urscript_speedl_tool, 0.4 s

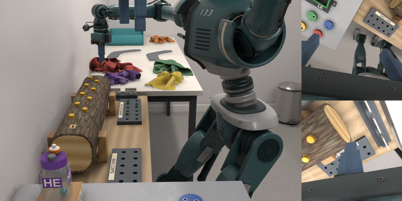R -223 353 1551, -1 100 0, 30 1 95, 0. L -40 89 736, 0 100 0, -32 0 95, 110. Base. Camera 571, 0 34 94, 100 0 0

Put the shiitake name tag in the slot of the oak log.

speedl(in_tool([0.000, 0.000, 0.000, 0.00, 0.00, 0.00]), a=5) # right
rq_move(255) # right
speedl(in_tool([0.000, 0.000, 0.000, 0.00, 0.00, 0.00]), a=5) # left
rq_move(0) # left
set_base([-0.020, -0.156, 0.094])
